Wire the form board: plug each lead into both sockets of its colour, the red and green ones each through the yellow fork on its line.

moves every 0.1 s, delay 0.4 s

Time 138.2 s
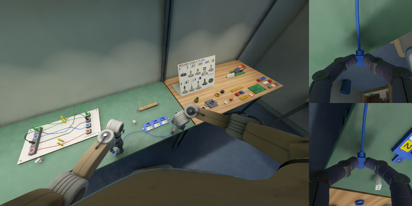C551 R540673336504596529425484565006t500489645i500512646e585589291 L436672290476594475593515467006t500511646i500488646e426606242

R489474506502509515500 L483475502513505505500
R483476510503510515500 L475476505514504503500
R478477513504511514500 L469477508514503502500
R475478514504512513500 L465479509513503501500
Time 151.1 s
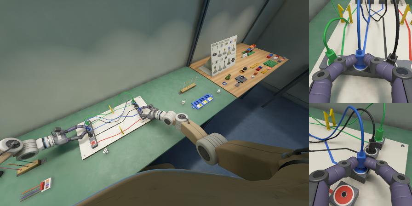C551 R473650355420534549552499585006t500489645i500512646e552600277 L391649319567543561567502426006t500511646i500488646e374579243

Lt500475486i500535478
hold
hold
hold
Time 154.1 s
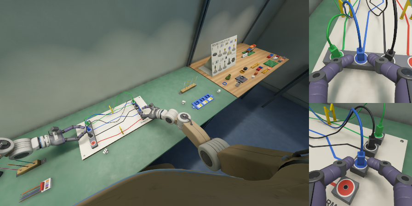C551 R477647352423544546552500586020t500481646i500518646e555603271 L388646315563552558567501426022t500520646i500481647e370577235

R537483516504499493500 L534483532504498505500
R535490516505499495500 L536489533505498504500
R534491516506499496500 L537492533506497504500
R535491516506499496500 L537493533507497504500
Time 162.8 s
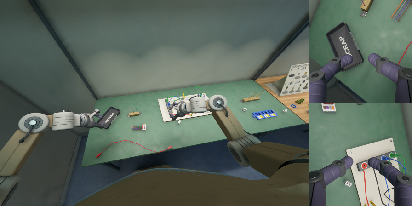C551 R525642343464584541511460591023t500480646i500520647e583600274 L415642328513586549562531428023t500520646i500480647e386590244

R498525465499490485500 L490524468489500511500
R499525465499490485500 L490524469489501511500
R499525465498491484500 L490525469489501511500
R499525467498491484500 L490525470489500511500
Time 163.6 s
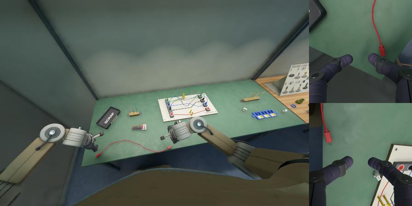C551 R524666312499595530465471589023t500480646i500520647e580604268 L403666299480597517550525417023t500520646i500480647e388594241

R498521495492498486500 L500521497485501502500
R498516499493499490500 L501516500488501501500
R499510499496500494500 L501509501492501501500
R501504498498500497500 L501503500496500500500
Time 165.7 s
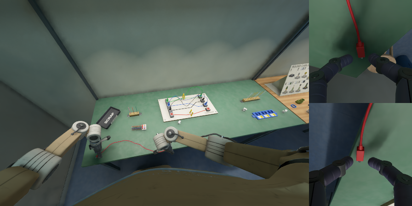C551 R524688303531594516453500588023t500480646i500520647e559602275 L402688292476594475571500430023t500520646i500480647e407593261

hold
hold
R502498499 L500498499
R502496499 L500496499
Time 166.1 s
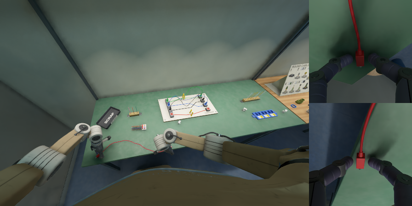C551 R524692303531594516453500588022t500480646i500519647e558601276 L402692292477594474574500432023t500520646i500481646e409593262

hold
hold
hold
hold
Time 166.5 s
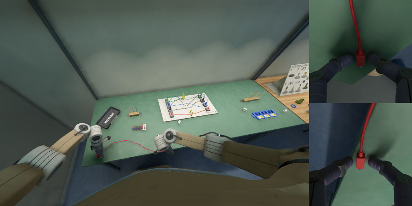C551 R525692303531594516453500588023t500480646i500520647e558601276 L402692292477594475574500432023t500520646i500481647e408593262

hold
L502497498
hold
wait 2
Rt500506500i500495500 Lt500495500i500505500
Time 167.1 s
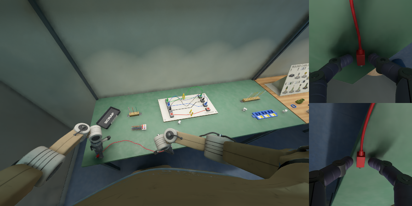C551 R525691303531594516453500588023t500480646i500520647e558601276 L402691291477594475574500432023t500520646i500481647e408593261

L501499499
Rt500506500i500495500 Lt500495500i500505500
Rt500506500i500494500 Lt500495500i500505500
Rt500506500i500495500 Lt500495500i500505500
Rt500502499i500498499 Lt500495500i500505500
Rt500511495i500484493 Lt500495498i500508497
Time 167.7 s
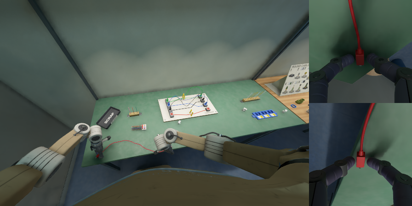C551 R525691303531594516453500588014t500485647i500516647e558601276 L402692291477594475574500432015t500516646i500484647e408593261

Rt500519489i500471484 Lt500486493i500522489
Rt500525485i500464477 Lt500478487i500534479
R500499499i500465478 Lt500476486i500535477
Ri500464478 Lt500476487i500536478
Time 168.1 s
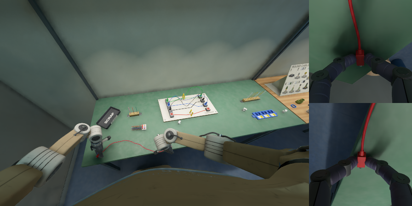C551 R525691303531594516453500588010t500488647i500514647e558601276 L402691291477594475574500432010t500513647i500486648e408593261

hold
Rt500523487
hold
hold
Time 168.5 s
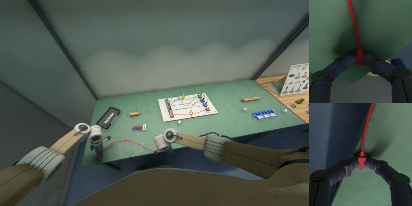C551 R525691303531594516453500588006t500490645i500513646e558601276 L402692291477594475574500432006t500511645i500488646e408593261

R501493499502502503500e509500502 L501492499504500500500e492500494
R502486499504503507500 L501485498508502501500
R503480498505504511500 L501478495511504501500
R504475497507504513500 L501473495514504501500
R504470498508505515500 L501469496516505502500
R504468500508506516500 L501468497517505502500
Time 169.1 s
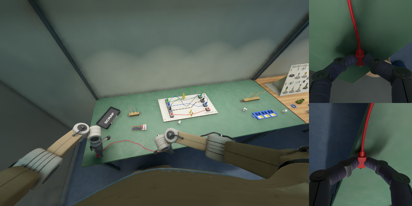C551 R524690303528595517455497589006t500490645i500513646e560601276 L402690291476595479573503432006t500511645i500488646e406593260

R506469504508506516500 L502468500517505500500
R507470509507507515500 L503468504516506498500
R510469518506508515500e535486504 L504468512515506496500e473485484
R513470526505508516500e533484504 L506469520514506494500e475482492
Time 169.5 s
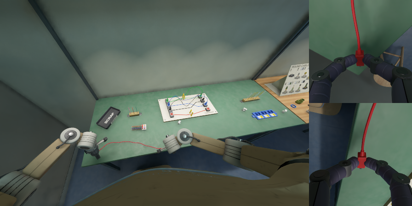C551 R525678303509596526464479591006t500490645i500513646e576603272 L402678291473596502568520429006t500511645i500488646e395597245

R515471533504508515500e530484502 L507470526513506492500
R517471537503509515500e525484503 L508470528512507491500
R518470538503509515500 L508470529512507490500
R518470539503509515500 L508470530512507490500
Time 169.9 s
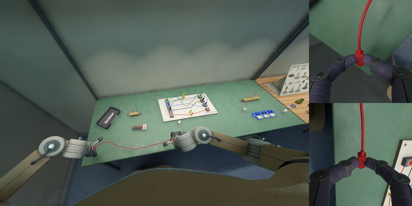C551 R529663311488592537484462591006t500490645i500513646e597597272 L404663297480593530563535431006t500511645i500488646e381591233

R517471539503509515500 L508470530512507490500
R517471538503509515500 L508470530512507490500
R517472536503508514500 L507472528512506491500
R516473534503508513500 L507474526511506491500
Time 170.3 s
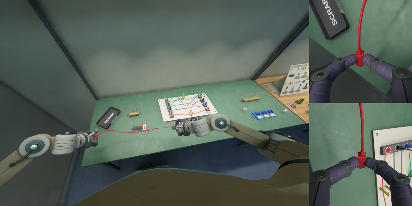C551 R536651328474586543505456590006t500490645i500513646e607589273 L408650310497588547561539431006t500511645i500488646e375585232

R512479527503506510500 L506479520509505493500
R508485518502504507500 L503485514506503495500
R504491509501503504500 L501492506
L501496501502501499500
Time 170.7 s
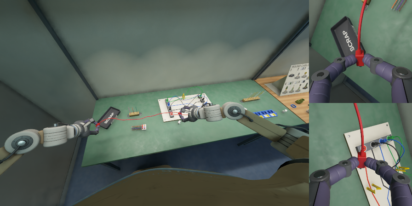C551 R543639345462577551526456586006t500490645i500513646e614583274 L412638324515578561560542432006t500511645i500488646e373583232

hold
hold
hold
hold
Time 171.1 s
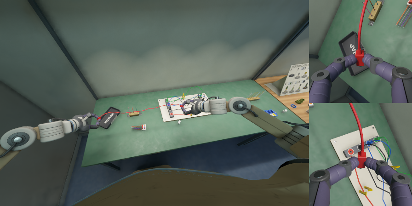C551 R545635350459574554533457584006t500490645i500513646e615582274 L413634328520574564560543432006t500511645i500488646e373582232

L500500499
L499500499
hold
L500499499
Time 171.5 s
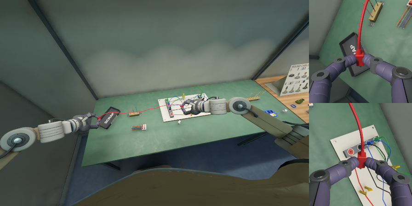C551 R545635350459574554533457584006t500490645i500513646e615582274 L413634328520574565560543432006t500511645i500488646e373582232

hold
hold
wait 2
R500501499 L500501499
R500507499e497512498 L500507499e504512501
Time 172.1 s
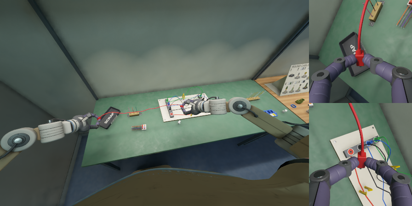C551 R545635350459574554533457584006t500490645i500513646e615582274 L413635328520574565560543432006t500511645i500488646e373582232

R501515499e495524496 L500514498e507524500
R501521499e494530495 L501521498e508530499
R500523499e493529495 L500523499e508529499
R500521499e494527497 L500522499e507527499
R500519499e495525498 L500519499e506526501
R500517499t500523488i500463477e496524499 L500517499e504524501
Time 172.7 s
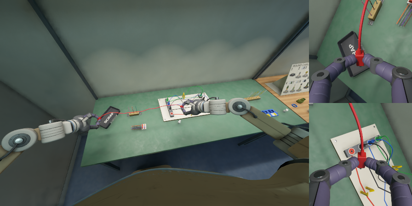C551 R545635350459574554533457584006t500490645i500513646e613584273 L413635328520574565560543432006t500511645i500488646e374584231

R500518499e495526498 L500518499e505525501
R500515499e495525499 L500515499e505525502
R500509499e496520500 L501509499e504520503
R500501499e497509501 Le503509503
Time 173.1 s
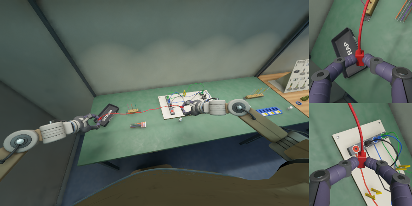C551 R545637350459574554533457584006t500490645i500513646e611589270 L413637328520574565560543432006t500511645i500488646e377589230

hold
hold
hold
Lt500477488i500536477
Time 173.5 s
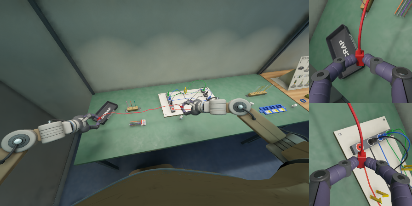C551 R545635350459574554533457584006t500490646i500513646e610589270 L413635328520574565560543432006t500511645i500488646e379589230

hold
hold
hold
B500498500
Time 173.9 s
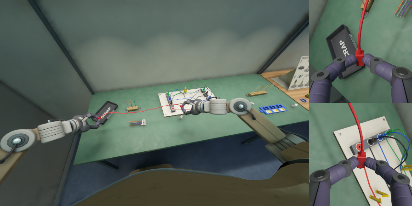C551 R545635350459574554533457584006t500490646i500513646e609589270 L413635328520574565560543432006t500511645i500488646e379589230

B501492500
B502484500
B504474500
B505465500
B506456500
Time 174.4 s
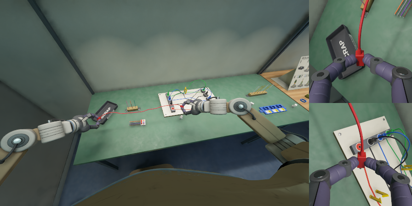C551 R545635350460574554533457584006t500490646i500513646e610589270 L413635328520573565560543432006t500511645i500488646e380589231

B507449500
B509443500
B509440501
B509436501
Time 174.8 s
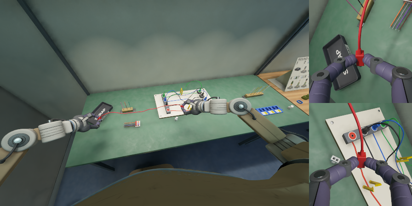C551 R546635350460574554533457584006t500490646i500513646e610589270 L413635328520574565560543432006t500511645i500488646e380589231

B509434500
B510431500
L502498499 B510434500
B509435500
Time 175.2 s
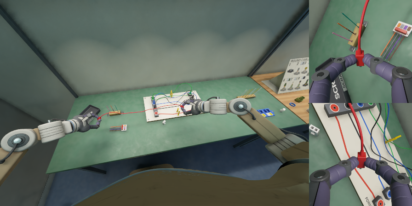C551 R545635350459574554533457584006t500490646i500513646e609589270 L413635328520574565560543432006t500511645i500488646e379589230

B508441500
B508443500
B507449500
B506456500
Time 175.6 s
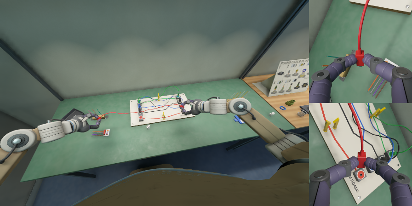C551 R545635350459574554533457584006t500490646i500513646e606589269 L412635328520574565559543432006t500511645i500488646e375589229

B505464500
B504473500
B503482500
B501491500
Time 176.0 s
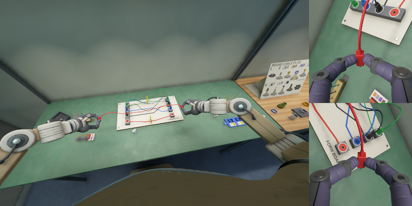C551 R545635350459574554533457584006t500490646i500513646e609589269 L412635328520574565559543432006t500511645i500488646e378589230

hold
hold
hold
hold
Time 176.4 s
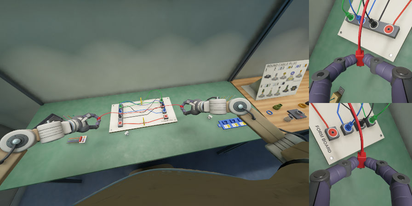C551 R544635350459574554533457584006t500490646i500513646e608589269 L412635328520574565560543432006t500511645i500488646e377589229

hold
hold
hold
hold
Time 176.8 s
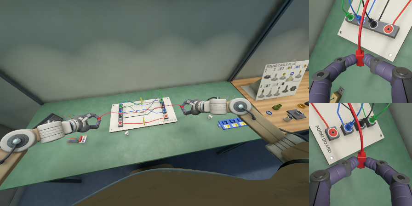C551 R545635350459574554533457584006t500490646i500513646e610589270 L413635328520574565560543432006t500511645i500488646e379589230

R500508499500500499500 L500509498500500501500
R500519499501500497500 L500519498499500502500
R499527498501500496500 L500526498499500503500
R499532498501500496500 L500531498499499504500
R499533498501500496500 L500533498499499504500
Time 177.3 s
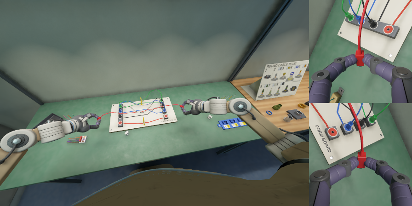C551 R545635350460574554533457584006t500490646i500513646e609589269 L412635328520574565559544432006t500511645i500488646e380590230

R498532498 L502532498
R489522498500500503500 L510522502501500496500
R481508499499500510500 L519509506502500490500
R479501499498500515500 L522501508503499486500
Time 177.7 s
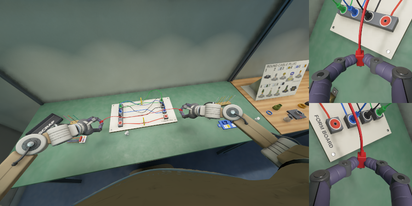C551 R545647350463575554530455584006t500490646i500513646e606593267 L412646327517575563558545432006t500511645i500488646e383593229

R478498499497500517500 L521497508504499483500
R481497499497500517500 L518496507504500483500
R484496500497500518500 L515497506503500482500
R487497500497500518500 L513498505503500482500
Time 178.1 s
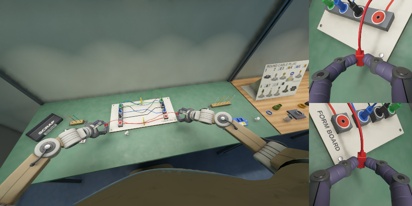C551 R540657350459574554533457584006t500490646i500513646e601597266 L417657329521574564560542432006t500511645i500488646e388597229

R489498500497500518500 L511498504504500483500
R490499499498500518500 L511498503504500483500
R489499499498500517500 L510498503503500482500
R490498499497500516500 L510498503503500483500
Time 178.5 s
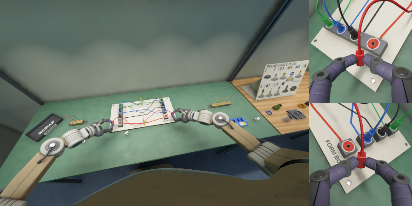C551 R530656350439561550543473586006t500490646i500513646e596599266 L426656333540561568571526435006t500511645i500488646e393599232

R491498499497500515500 L509498503503500485500
R493498499498500512500 L507499502502500489500
R495499499499500508500 L505499501502500492500
R498499499500500504500
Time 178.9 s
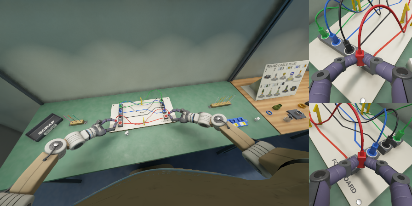C551 R525656350425545548549488587006t500490646i500513646e592600268 L431655335555545571576509435006t500511645i500488646e396600235

hold
hold
hold
hold
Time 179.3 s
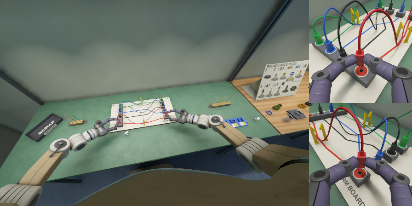C551 R522655350419534547550498587006t500490646i500513646e589600271 L434655336561534572577499436006t500511645i500488646e398600239

hold
hold
R500503499 L500503499
R501508499 L500507499
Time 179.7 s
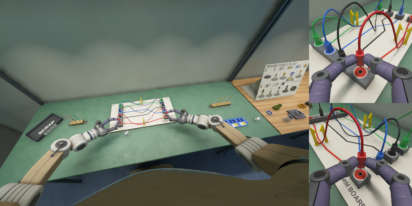C551 R522655350418533547550499587006t500490646i500513646e589600271 L434655336561534572577499436006t500511645i500488646e398600239

R500508499 L500508499
R500507499 L500507499
R500505499 L500505499
R500504499 L500504499
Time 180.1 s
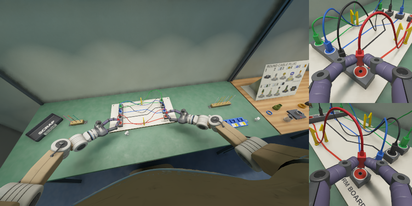C551 R522657350419534547550499587006t500490646i500513646e588600272 L434656336561534572576499436006t500511645i500488646e398600240

R500505499 L500505499
R500506499 L501506499
R499507499 L501508499
R499507500 L501508500
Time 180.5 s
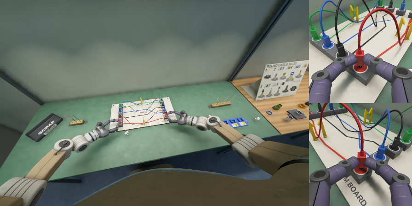C551 R522660350418534547550499587006t500490646i500513646e587599274 L434659336561534572577499436006t500511645i500488646e399599242

R499508499 L501508500
R499507499 L501505500
L501505499
hold
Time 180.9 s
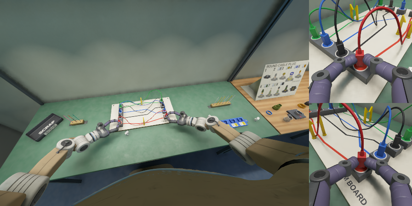C551 R522662351418532548550498587006t500490646i500513646e584598278 L434662337561533572576499436006t500511645i500488646e400598248

hold
R500501499 L500501499498499500500
R500498498 L500497498
R500497498 L500497499
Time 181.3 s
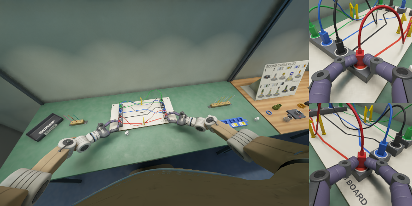C551 R522663352418532548550498587006t500490646i500513646e583598280 L434662337561532572576500435006t500511645i500488646e400598249

L500497499
hold
hold
hold
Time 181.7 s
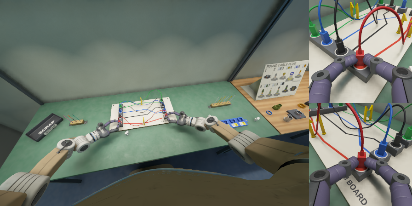C551 R522662350419534547550499587006t500490646i500513646e584599277 L434662336561534572577498436006t500511645i500488646e400599245

hold
R500497498
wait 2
R500499498 L500500499
R500502498 L500502498
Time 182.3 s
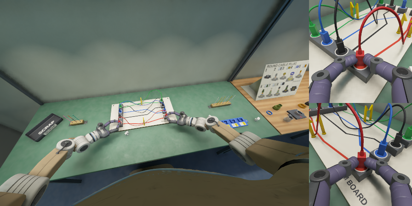C551 R522662350419534547550499587006t500490646i500513646e585599276 L434662336561534572577498436006t500511645i500488646e400599244

hold
L500502499
hold
hold
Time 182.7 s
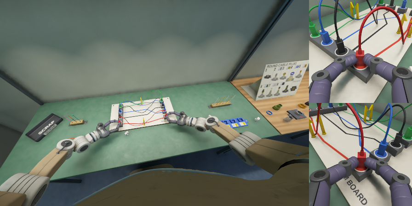C551 R522662350419533547550499587006t500490646i500513646e585599276 L434662336561533572577499436006t500511645i500488646e400599245

Rt500517491i500471484 L500501498t500482491i500528485
R500500498t500506498i500489496 L500500498t500494497i500510496
Rt500499500i500501500 Lt500501500i500499500
R500499497t500497500i500503500 L500499498t500503500i500497500
R503495496498500498500t500495500i500504500 L498496496498500502500t500504500i500495500
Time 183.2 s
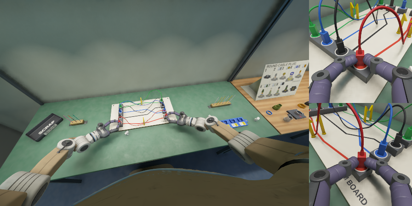C551 R522663351418533547550498587006t500490646i500513646e584599277 L434662337561533572577499436006t500511645i500488646e400599246

R507490494496500495500t500486500i500512500 L495491492495501504500t500512500i500488500
R513483492495501491500t500488500 L491483487492501506500t500513500
R516476490494501489500t500492500i500506500 L489476484491500508500t500508500i500493500
R515467490494500489500 L490467485491500508500t500502500
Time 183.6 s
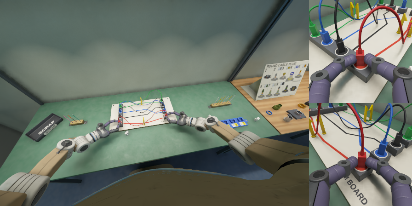C551 R522663350418533547550499587011t500488646i500515647e584599276 L434662336561534572577499436011t500514646i500486646e400599245

R513459492495499490500e527489495 L491459489491500508500
R511458494495500491500 L493458491492500507500e478487495
R509461495495500493500 L494461492493501505500
R506470495497499495500 L495470492495501504500
